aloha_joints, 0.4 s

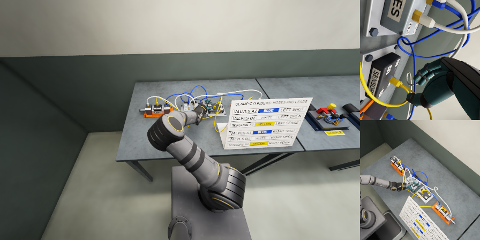R joints -61 56 -58 120 56 -26 -63, 547 -85 960, 26 -89 -38, 97 26 6, 27, tips 13 19 104, 20 59 106, 6 59 105. Torso joints 582. Base. Camera 13 155 1545, 59 -3 -81, -6 -100 0
[-1.067, 0.983, -1.012, 2.097, 0.986, -0.458, -1.101, 0.33, 0.013, 0.019, 0.104, 0.020, 0.059, 0.106, 0.006, 0.059, 0.105, 0.582, 0.000, 0.000, 0.000]

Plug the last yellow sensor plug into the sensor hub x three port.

[-1.457, 0.900, -1.265, 2.279, 1.270, -0.353, -1.371, 0.33, 0.013, 0.019, 0.104, 0.020, 0.059, 0.106, 0.005, 0.058, 0.105, 0.581, 0.000, 0.000, 0.000]
